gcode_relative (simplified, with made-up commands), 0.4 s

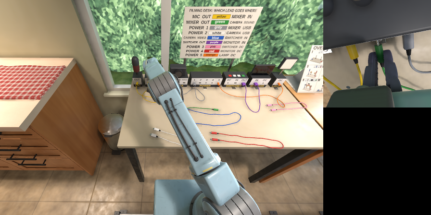R 766 241 850, 33 0 -94, 0 -100 0, 10. Base. Head 0 49. Camera 18 185 1469, 66 0 -75, 0 -100 0

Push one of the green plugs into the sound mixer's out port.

G91 G1 X8.9 Y-0.2 Z0.1 A0.0 B-0.1 C-0.1 S0.0
